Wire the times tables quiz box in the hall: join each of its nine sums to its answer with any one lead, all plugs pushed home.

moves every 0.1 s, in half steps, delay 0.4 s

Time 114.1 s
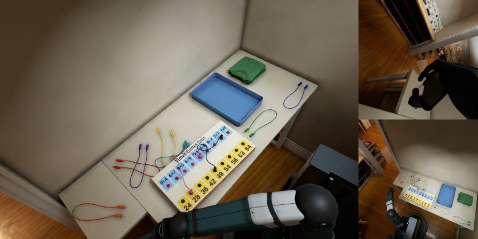C552 R452727289480591535413500451013t517527606i518566608m507544574e566641289

B553500501
B547500501
B541500500
B536500500
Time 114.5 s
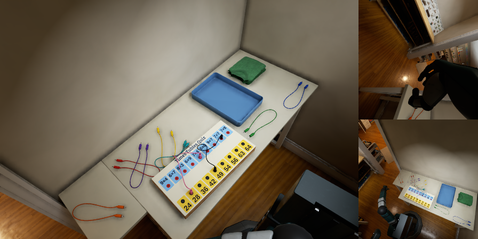C552 R434727267480591535413500451013t517527606i518566608m507544574e548641267

B530500500
B523500500
B516500500
B509500500
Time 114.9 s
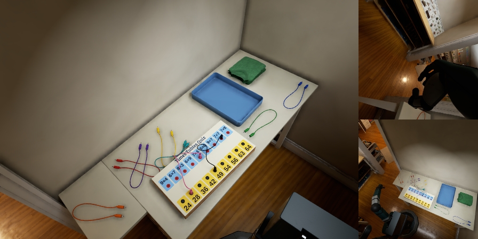C552 R420727250480591535413500451013t517527606i518566608m507544574e534641251

B503500498
B500500492
B499500482
B500500472
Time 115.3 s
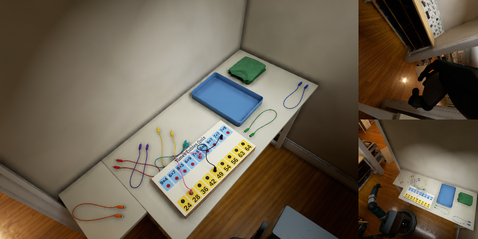C552 R413727242480591535413500451013t517527606i518566608m507544574e528641243

R500500502 B500500462
B500500452
R500500502 B500500444
B500500437
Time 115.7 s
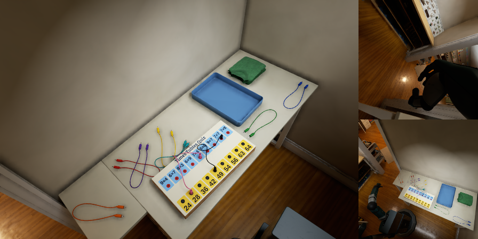C552 R413727245481591536412500453013t517527606i518566608m507544574e527641243

B500500431
B500500426
R500500502500500500500 B500500424
B500500422
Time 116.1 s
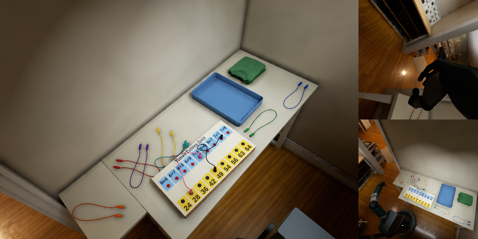C552 R413727266486591538406500465013t517527606i518566608m507544574e526641248

B500500421
B500500421
B500500424
B500500427
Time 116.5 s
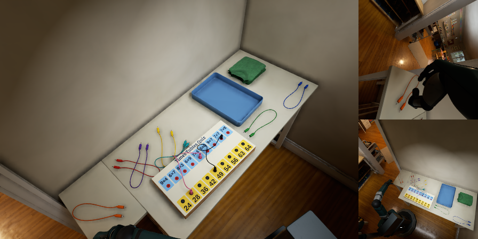C552 R419727299495591540401500487013t517527606i518566608m507544574e525641256

B500500432
B500500438
B500500447
R500500498 B500500455
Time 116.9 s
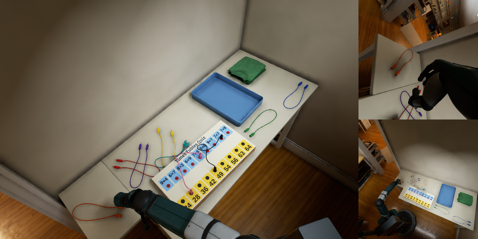C552 R434727332505591541401500511013t517527606i518566608m507544574e527641265

B500500464
B500500473
B500500484
R498500498
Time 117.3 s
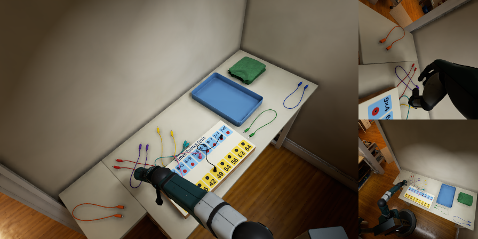C552 R451727355512591539404500530013t517527606i518566608m507544574e529641272

hold
hold
hold
R500484502
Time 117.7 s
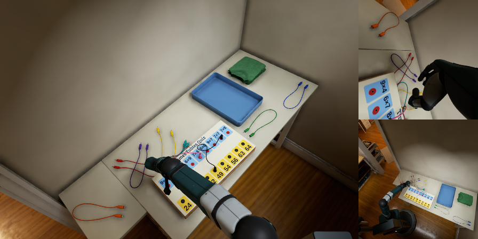C552 R460727364515591538407500538013t517527606i518566608m507544574e531641274

R494468506
R479460529
R459466554
R444498577500502500500
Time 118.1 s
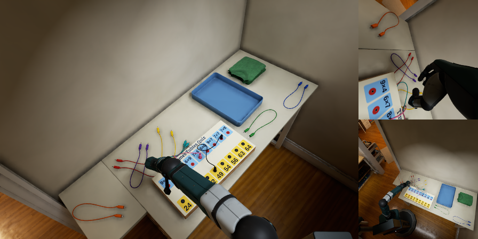C552 R460727363515591538407500538013t517527606i518566608m507544574e531641274

R438530587
R438550589
R440558587
R440562585502502502500
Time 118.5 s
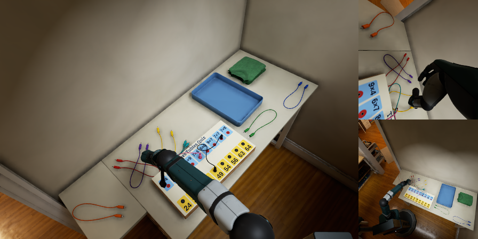C552 R455720370516591538407500538013t517527606i518566608m507544574e528642278

R442566583
R444572579
R446578573
R453584564
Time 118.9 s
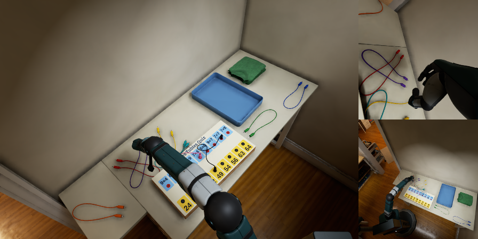C552 R442729389516591537408501539013t517527606i518566608m507544574e514655295

R464584550
R477566529502500502500
R489544513
R496522504
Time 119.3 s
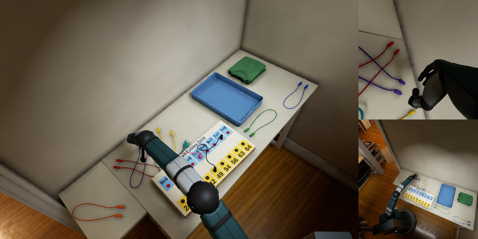C552 R430744406517592537408501540013t517527606i518566608m507544574e503676311

hold
hold
hold
R502510498
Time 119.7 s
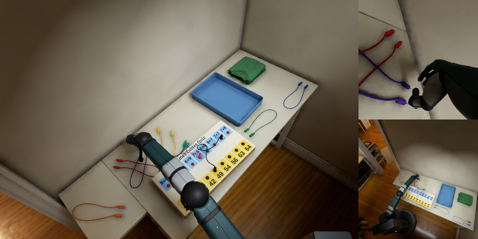C552 R424758413516591537408500540013t517527606i518566608m507544574e498693317

R504524498
R506534498
R504540498
R500532498
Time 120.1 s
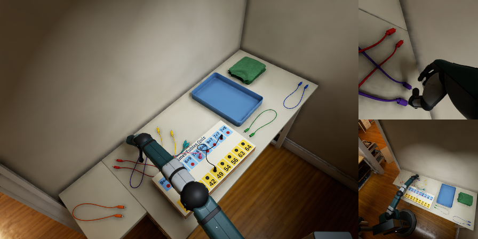C552 R424759414516591537408500540013t517527606i518566608m507544574e498693317

R494520502t500505500i500495500
R494510502
R494506502
R498502502t501500500i500498499
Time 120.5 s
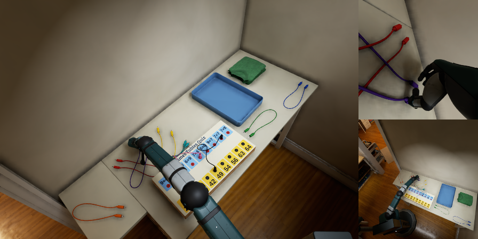C552 R425766413516591537408500540013t517527606i518566608m507544574e497694318

R502502500t501503498i501495497m500500497
R502500498506494498500t501508497i501492496
R500500498512488497500t501508497i501492497m500500497
R498500498522480493500t500503499i500497500m500500497
